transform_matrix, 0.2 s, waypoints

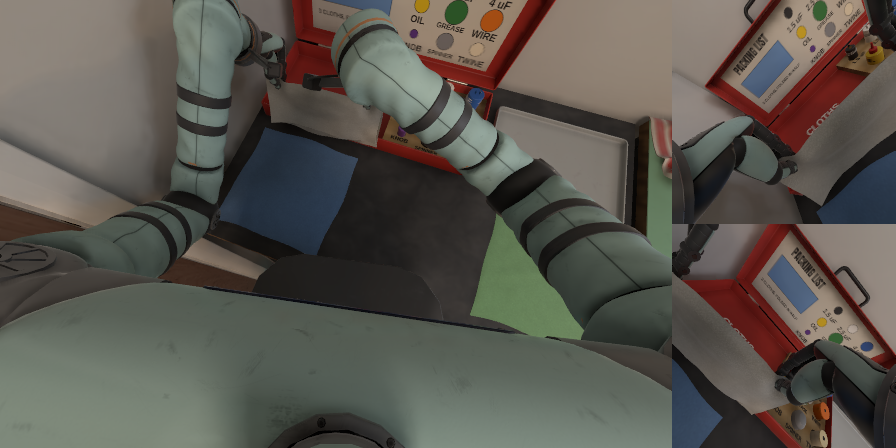R 473 6 146, 0 0 -100, 98 -18 0, 0, tips 12 41 101, 18 48 105, 3 50 104. L 514 186 143, 0 0 -100, -98 18 0, 0, tips 11 -32 103, 18 -42 105, 4 -44 104. Base. Head 8 66. Camera 109 9 548, 29 6 -95, 14 -99 -2
right matrix: 0.179 0.984 -0.001 0.473 0.984 -0.179 0.001 0.006 0.001 -0.002 -1.000 0.146; gripper: 0.000; thumb: 0.012 0.041 0.101; index: 0.018 0.048 0.105; middle: 0.003 0.050 0.104
left matrix: -0.181 -0.984 -0.002 0.514 -0.984 0.181 -0.003 0.186 0.004 0.002 -1.000 0.143; gripper: 0.000; thumb: 0.011 -0.032 0.103; index: 0.018 -0.042 0.105; middle: 0.004 -0.044 0.104
base: 0.000 0.000 0.000
head: 0.140 1.152

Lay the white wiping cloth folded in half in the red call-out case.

right matrix: 0.180 0.984 -0.002 0.475 0.984 -0.180 0.002 0.007 0.002 -0.002 -1.000 0.145; thumb: 0.016 0.062 0.088; index: 0.016 0.029 0.095; middle: 0.004 0.042 0.101
left matrix: -0.181 -0.984 -0.003 0.515 -0.984 0.181 -0.002 0.186 0.003 0.002 -1.000 0.143; thumb: 0.015 -0.049 0.096; index: 0.016 -0.027 0.098; middle: 0.004 -0.041 0.102
